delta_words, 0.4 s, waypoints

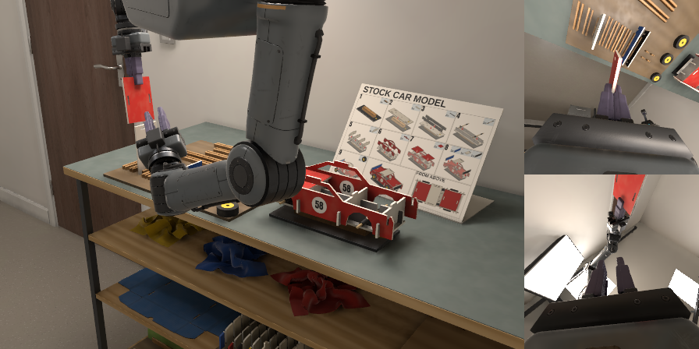R -239 334 1206, -25 -49 83, -94 32 -10, 20. L -342 310 1490, 10 97 -21, 91 -17 -36, 4. Base. Camera 610, 0 37 93, 100 0 0

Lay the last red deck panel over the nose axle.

R right 0 L right 51 up 17 near 108 tipnear 13 ccw 15 tipright 4 close 4 B500500500
